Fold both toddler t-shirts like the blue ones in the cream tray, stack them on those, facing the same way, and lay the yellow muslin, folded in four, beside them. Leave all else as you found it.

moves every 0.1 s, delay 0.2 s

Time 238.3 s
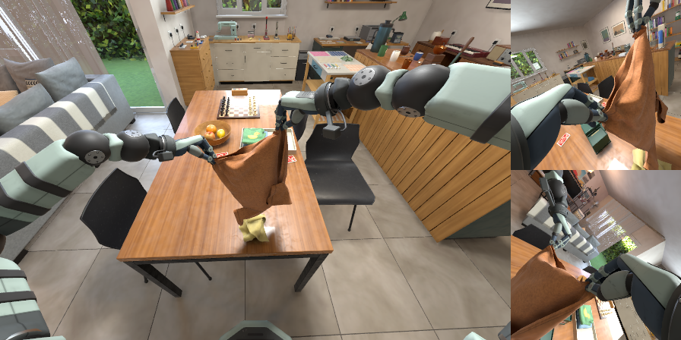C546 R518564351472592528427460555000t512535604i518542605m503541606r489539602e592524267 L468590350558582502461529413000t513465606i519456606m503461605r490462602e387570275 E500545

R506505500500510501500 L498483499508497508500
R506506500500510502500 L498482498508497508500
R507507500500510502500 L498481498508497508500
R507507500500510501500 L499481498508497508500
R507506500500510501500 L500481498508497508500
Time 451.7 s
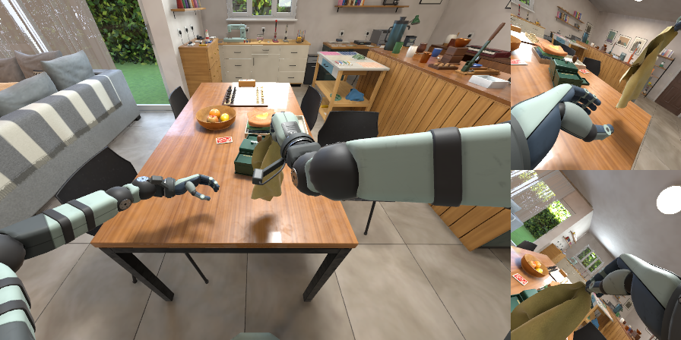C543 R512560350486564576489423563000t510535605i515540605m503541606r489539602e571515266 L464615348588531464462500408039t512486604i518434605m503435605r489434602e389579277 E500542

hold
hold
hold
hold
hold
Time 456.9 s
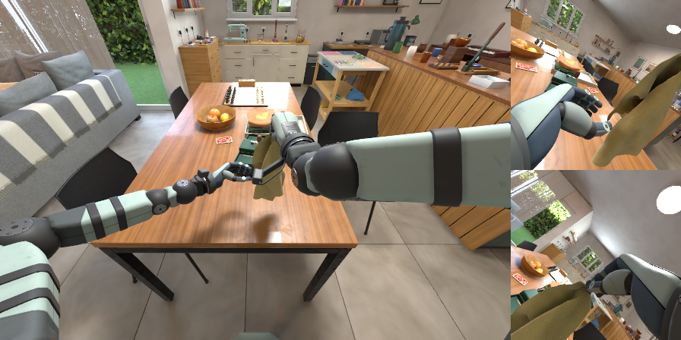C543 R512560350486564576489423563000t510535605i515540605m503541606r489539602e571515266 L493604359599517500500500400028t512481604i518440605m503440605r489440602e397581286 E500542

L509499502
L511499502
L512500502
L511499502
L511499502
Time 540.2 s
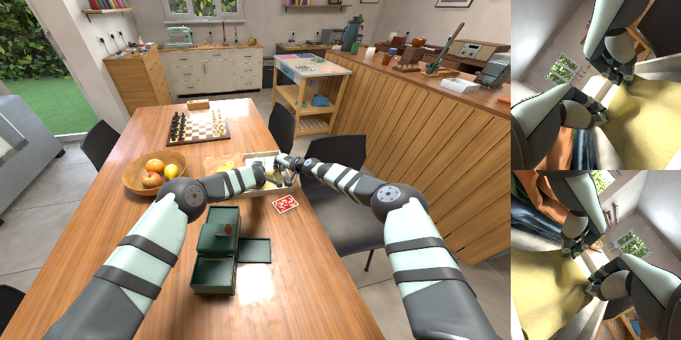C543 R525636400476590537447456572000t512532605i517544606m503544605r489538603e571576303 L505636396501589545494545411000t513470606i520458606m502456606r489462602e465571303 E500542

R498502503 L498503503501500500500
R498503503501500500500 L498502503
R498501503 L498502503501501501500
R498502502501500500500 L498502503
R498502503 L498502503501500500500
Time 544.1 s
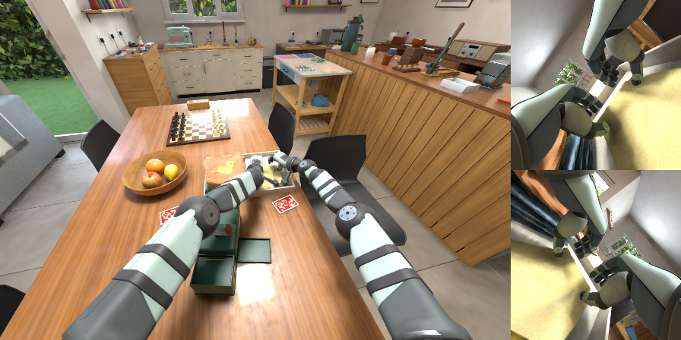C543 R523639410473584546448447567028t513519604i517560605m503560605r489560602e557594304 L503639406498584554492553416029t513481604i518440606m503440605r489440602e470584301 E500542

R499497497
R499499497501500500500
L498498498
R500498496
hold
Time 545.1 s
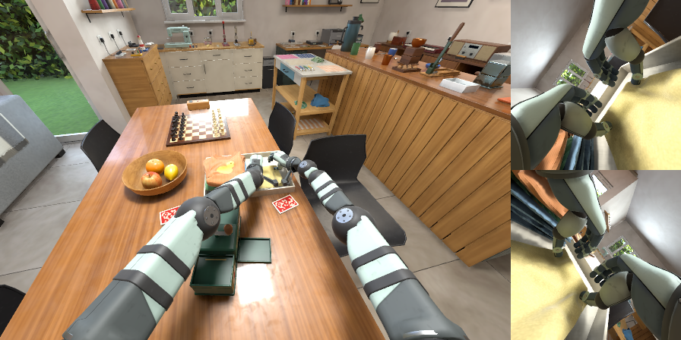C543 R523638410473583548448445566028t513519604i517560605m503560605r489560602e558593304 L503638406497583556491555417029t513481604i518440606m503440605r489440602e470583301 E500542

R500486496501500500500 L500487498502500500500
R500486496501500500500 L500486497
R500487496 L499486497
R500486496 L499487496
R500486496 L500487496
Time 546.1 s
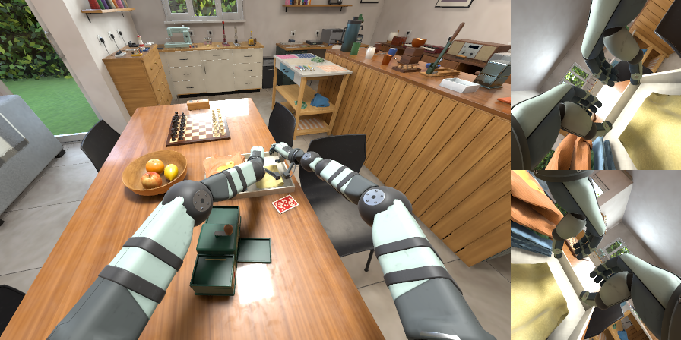C543 R524625408472582550450443565028t513519604i517560605m503560605r489560602e568577304 L504625405497582558491557419029t513481604i518440606m503440605r489440602e467570302 E500542

R500492494 L500492495499500500500
R500494495 L500494495
R500496497
hold
hold
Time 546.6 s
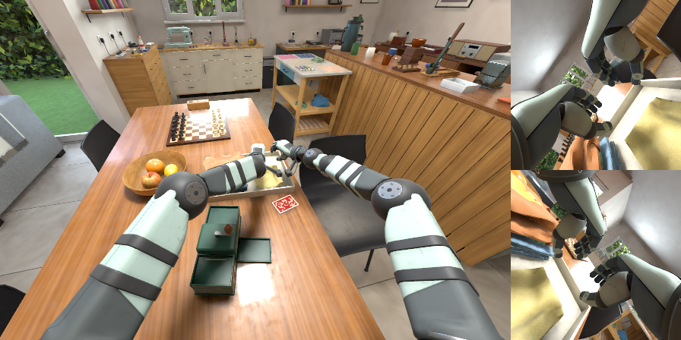C543 R524621406472582549450444565028t513519604i517560605m503560605r489560602e570572303 L504621403497582557491556418029t513481604i518440606m503440605r489440602e466566302 E500542

hold
hold
hold
R499500499
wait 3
R500495496498500500500t500503500i500496500m500497500r500496500 L496491495499501498500
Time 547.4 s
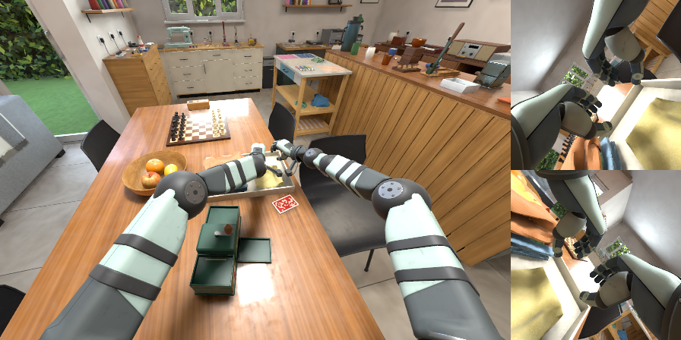C543 R524621406472582549450444566028t513519604i517560605m503560605r489560602e570572303 L504621403497582557491556418029t513481604i518440606m503440605r489440602e466566302 E500542

R501491493497500500500i500498499m501500500 L494483490498501497500e483484501
R502488490496500501500t501508499i500495499m500499500 L490475486498502495500e475475499
R502486489495500501500t500502500i500498500m500498500 L488472483497502494500
R502486489494500501500t500503499i500499500m500499500e508490496 L486470482497502494500
R502487488495500501500t500506498i500496499m500497499 L485472481497502494500
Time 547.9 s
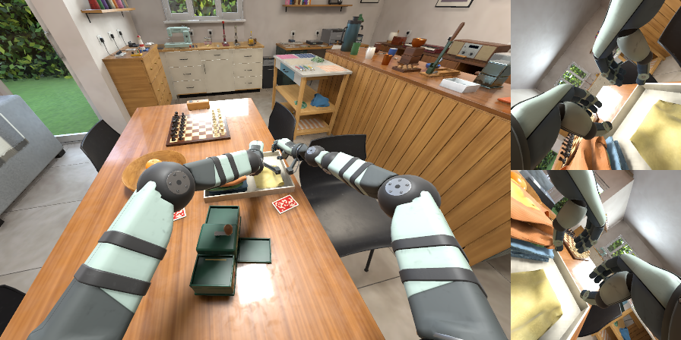C543 R525618404471584545450446568021t513524604i517556605m503559605r489557602e573567302 L502614399503584554492554417029t513481604i518440606m503440605r489440602e457555301 E500542

R502489488495501501500t500498500i501500500m500499500 L484475481497502495500
R501491489495502500500t500502500i500499500 L483478481497502497500
R500494489496502499500t500505499i500498500m500499500 L482481482498501498500
R501497489497502499500t500497501i500502501m500500501 L482483482498500499500
R500498489498502498500 L480484481498500500500
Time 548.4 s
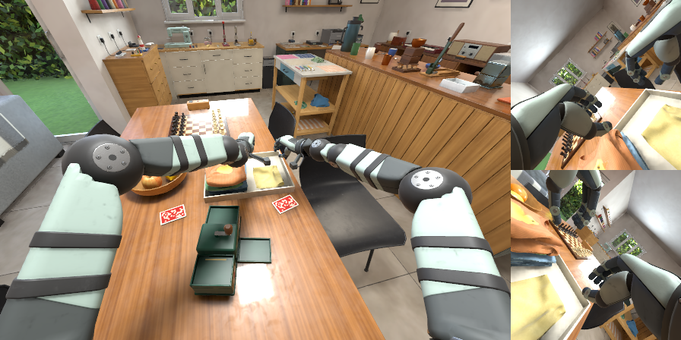C543 R526612398471588537452453574017t513526604i518555605m503556605r489556602e577560299 L494601389512586550494551414029t513481604i518440606m503440605r489440602e443541295 E500542

R499499489498503498500 L479485481498500500500
R498499489498503497500i500501500 L476486480498500500500
R498500489498503497500 L475486480498499501500
R498500489498503497500 L474487480498499501500
R498501489498502497500 L474488480498500501500
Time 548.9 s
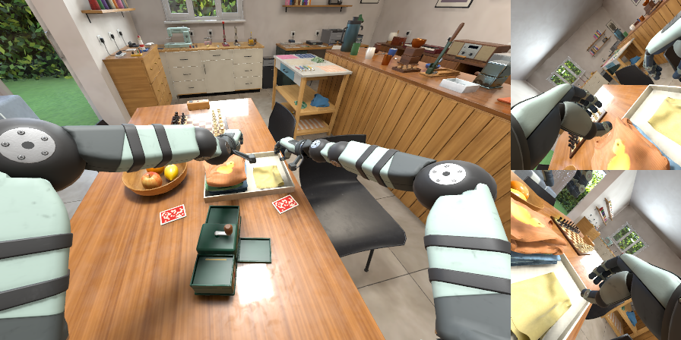C543 R526612392476591535455458579021t513523604i518556605m503557606r489556602e579554297 L482592378512588547494548412029t513481604i518440606m503440605r489440602e431532287 E500542

R496500489498502497500 L473490479498500501500e473495483
R495500489498503497500 L472491479498500501500
R495500489498503498500 L472492479498499501500
R495500489498503498500 L473493479498499501500
R495500489498503498500 L474495479498500501500
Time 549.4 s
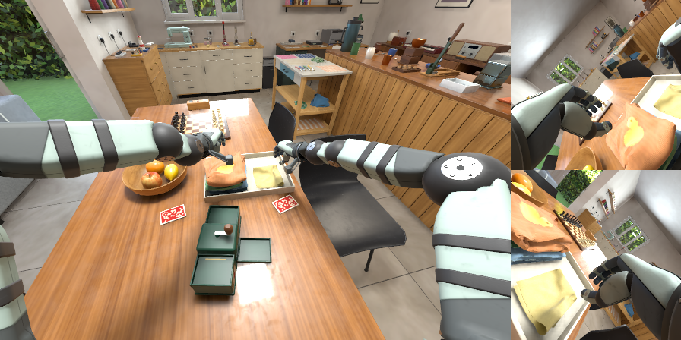C543 R524613387482593532457463582021t513523604i518556605m503557606r489556602e579550296 L468587368510589544494545411029t513481604i518440606m503440605r489440602e417528277 E500542

R495501489497503498500 L474497479498500501500
R494501489497503498500 L474499480498499501500
R493501489497503498500 L474499480497499502500
R492502489497503499500 L475499479
R491501489498504499500 L475499479498500502500
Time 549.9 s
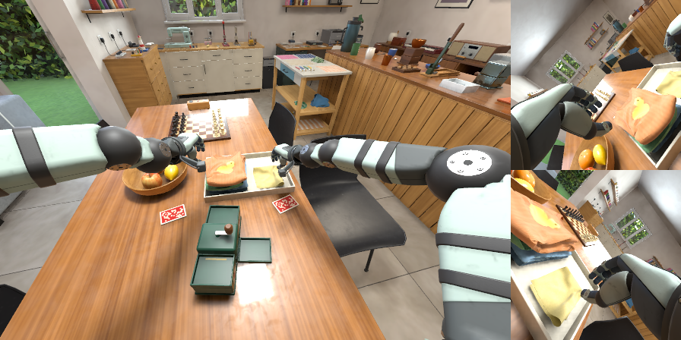C543 R521613382487595529460468586021t513523604i518556605m503557606r489556602e576546295 L455586358508591541494541409029t513481604i518440606m503440605r489440602e404528265 E500542

R490502488497505498500 L475499479497499502500
R489502488497505498500 L475499479497499502500e479511481
R489502489497504499500 L477499480497499502500e477517483
R491502491498504499500 L480499482e479519487
R493502493498503499500 L484499487498500501500e484516490
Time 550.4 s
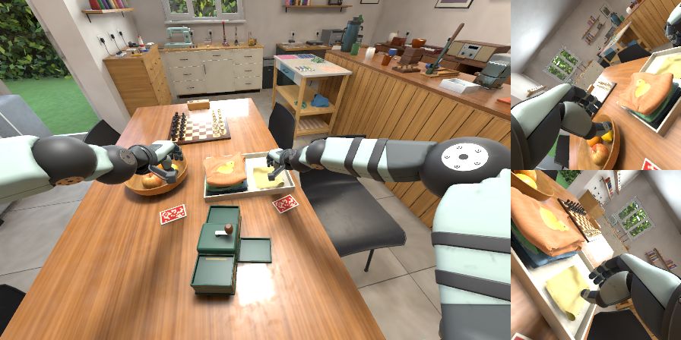C543 R515615376491597524467474591021t513523604i518556605m503557606r489556602e571543295 L440586346504593536494536407029t513481604i518440606m503440605r489440602e392534254 E500542

R495501494499502500500 L489499490498500501500e490512494
R498500496499501500500 L495499494
L500499497500500501500
L501499499
hold
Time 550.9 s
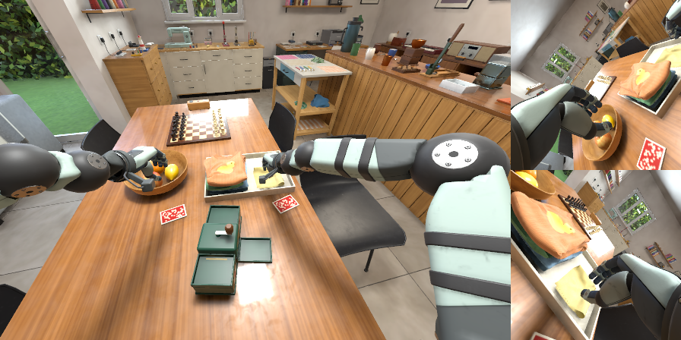C543 R513616374493597522470477592021t513523604i518556605m503557606r489556602e568542295 L435586342503594534493534406029t513481604i518440606m503440605r489440602e387539250 E500542

hold
hold
R501500500 L502499499
R502500500 L503499500
hold
hold
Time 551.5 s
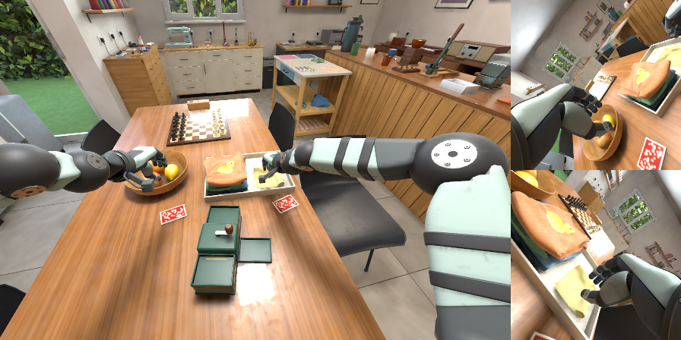C543 R513616374493597522470477592021t513523604i518556605m503557606r489556602e568542295 L435586342503594534493534406029t513481604i518440606m503440605r489440602e388539250 E500542

hold
R497502499500502500500
R493506498499504500500
R488511498498505500500
R487514498497506499500
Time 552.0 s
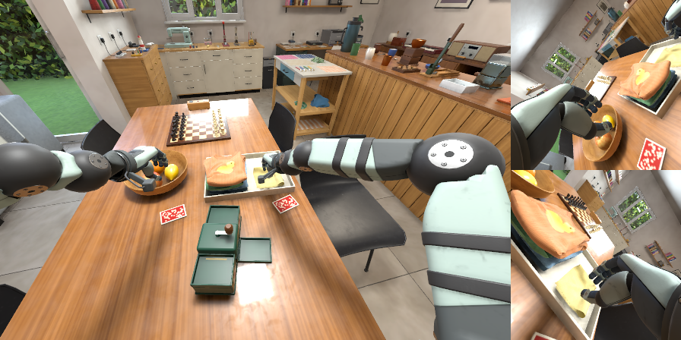C543 R512617374494597522472477593021t513523604i518556605m503557606r489556602e566543296 L435586342503594534493534406029t513481604i518440606m503440605r489440602e387539251 E500542

R487516498497506499500
R489516498498505500500
R491517498499504500500
R493517499499503500500
R494518499499502500500e491516507
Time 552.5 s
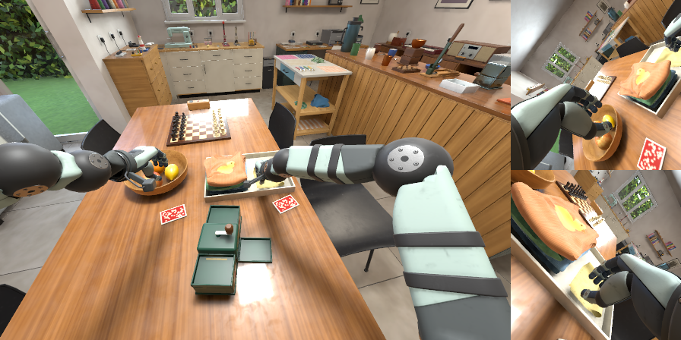C543 R505626374497598518481481596021t513523604i518556605m503557606r489556602e556547299 L435586342503594534493534406029t513481604i518440606m503440605r489440602e388539251 E500542

R496517499500502500500
R498517499
R499515499
R499512499
R500509499
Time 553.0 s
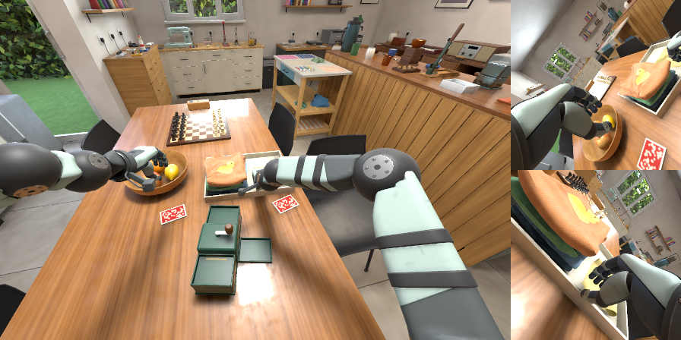C543 R503636373497598518484482597021t513523604i518556605m503557606r489556602e553554302 L435586342503594534493534406029t513481604i518440606m503440605r489440602e388539251 E500542

R501504499
hold
hold
R501500499
R501502499
R501504499
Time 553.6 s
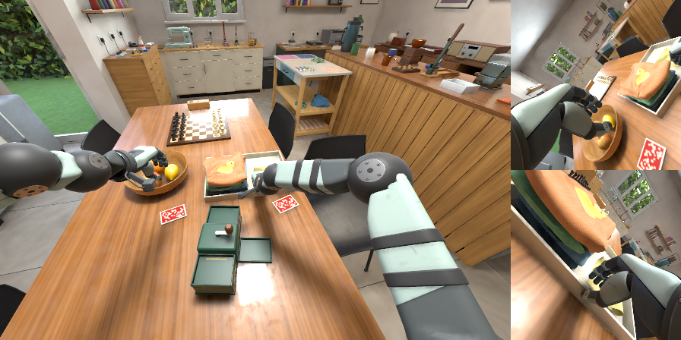C543 R503638374497598518484482597021t513523604i518556605m503557606r489556602e552556303 L435586342503594534493534406029t513481604i518440606m503440605r489440602e388539251 E500542

R501504499
R501504499
R502505498
R502505498499500500500
R501504499
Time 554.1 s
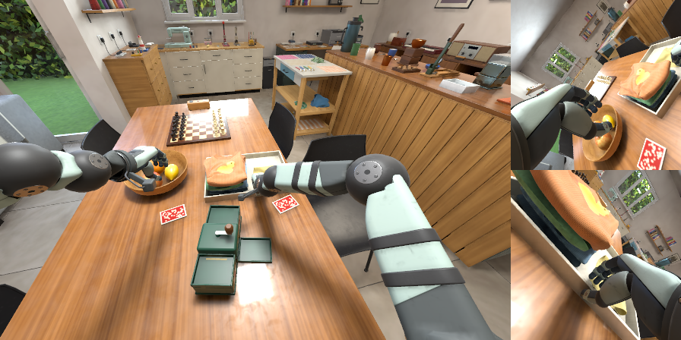C543 R503641373497598517484482597021t513523604i518556605m503557606r489556602e552557303 L435586342503594534493534406029t513481604i518440606m503440605r489440602e388539251 E500542

R501503499
R501502499
hold
hold
Rt500501500i500499500m500498500r500499500
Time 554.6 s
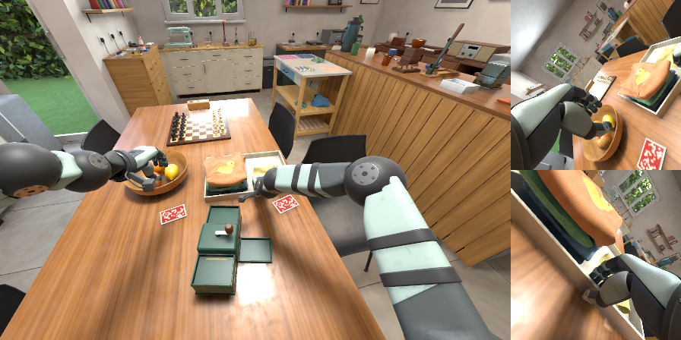C543 R503642373497599517484483597021t513523604i518556605m503557606r489556602e552558303 L435586342503594534493534406029t513481604i518440606m503440605r489440602e388539251 E500542

Rt500504500i500496500m500495500r500495500
Rt500505500i500495500m500494500
Rt500505500i500495500m500494500r500495500
Rt500504500i500494500m500494500r500494500
Rt500499500i500495500m500494500r500495500
Ri500494500m500494500r500494500
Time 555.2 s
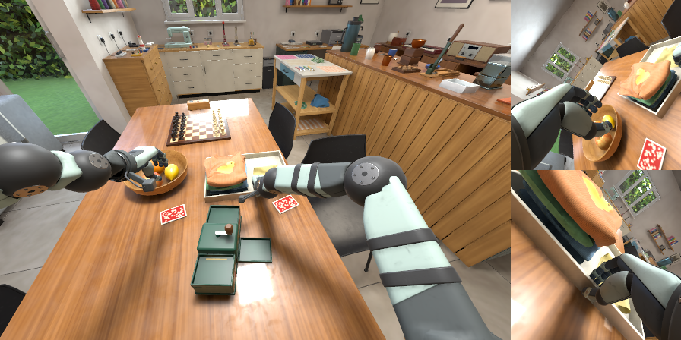C543 R503642373497599517484483597011t513526605i518550606m503549606r489550602e552558303 L435586342503594534493534406029t513481604i518440606m503440605r489440602e388539251 E500542

Ri500494500m500494500r500494500
Rt500502499m500499499
Rt500508498i500497498m500498498
Rt501513497i499495497m500497498r500495500
Rt501516496i499495497
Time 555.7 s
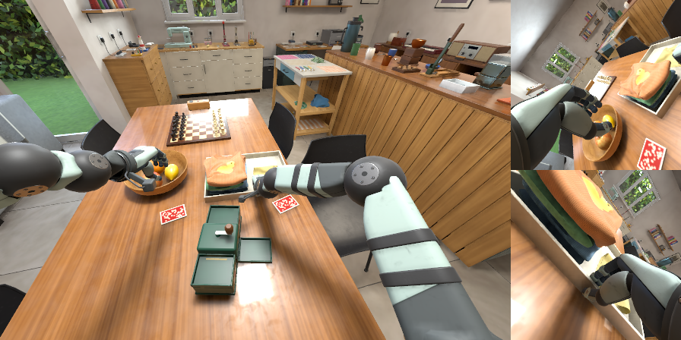C543 R503642373497599517484483597004t513526604i518543606m503543605r489543603e552558303 L435586342503594534493534406029t513481604i518440606m503440605r489440602e388539251 E500542

Rt501514496r501496498
Rm501497498r501494497
Rm501496498
Rr501495498
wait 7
R500499501
R500499502i500496499r502494497
R499499504
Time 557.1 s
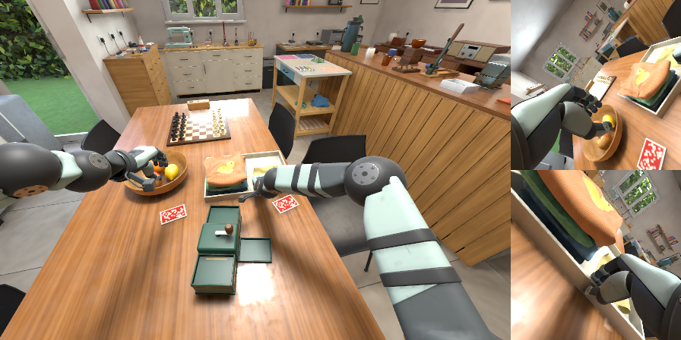C543 R503642373497599516483483597002t513528605i517542604m504542605r489542603e552558303 L435586342503594534493534406029t513481604i518440606m503440605r489440602e388539251 E500542

R499499505
R499499505
R499499504
R500499505
R500499505
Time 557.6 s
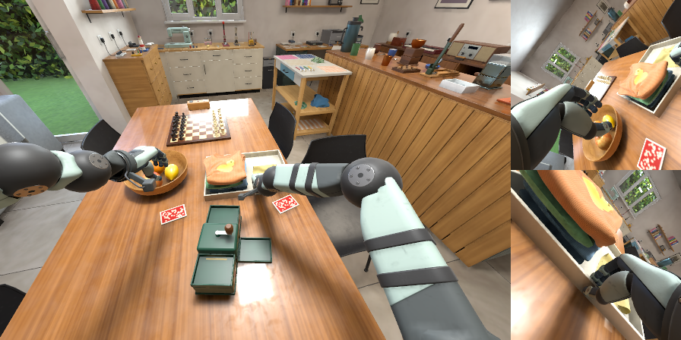C543 R502642376497599516483483597002t513528605i517542605m504542605r490542603e550560304 L435586342503594534493534406029t513481604i518440606m503440605r489440602e388539251 E500542

R500499505
R499499505
R499499505
R499499505501500500500
R500499505
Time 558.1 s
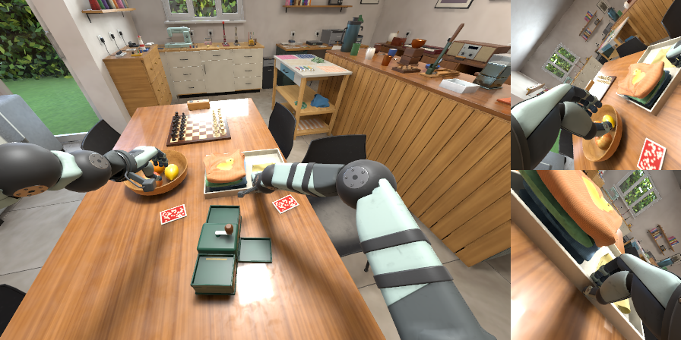C543 R502642379497599516483483597002t513528605i517542605m504542605r490542603e548561304 L435586342503594534493534406029t513481604i518440606m503440605r489440602e388539251 E500542

R500499505i500498499m500497499r500495497
R500499505
R499499505
R499499504t501514495
R499499504r502494497
